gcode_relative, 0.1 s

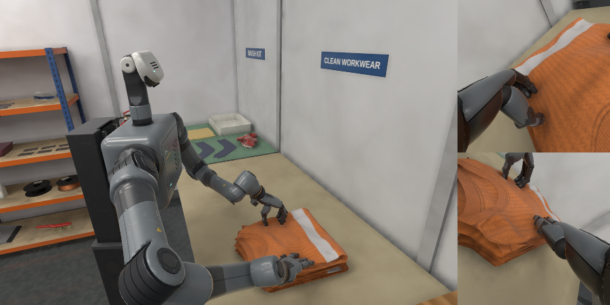R 490 -176 44, 12 13 -98, 62 76 17, 27, tips 58 103 74, 33 144 95, 6 149 106, -22 144 97. L 478 98 85, 0 -1 -100, -97 -24 0, 46, tips 17 -15 123, 26 -78 124, 6 -78 124, -15 -78 121. Base. Camera 358 -856 791, -4 92 -38, 100 2 -6

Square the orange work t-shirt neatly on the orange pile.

T1 G91 G1 X0.7 Y-3.5 Z3.3 A0.2 B0.0 C-0.9 S27.2
T1 M100 (middle) 0.0 4.4 -5.2
T2 G91 G1 X0.0 Y0.0 Z0.0 A0.0 B0.0 C0.0 S46.9
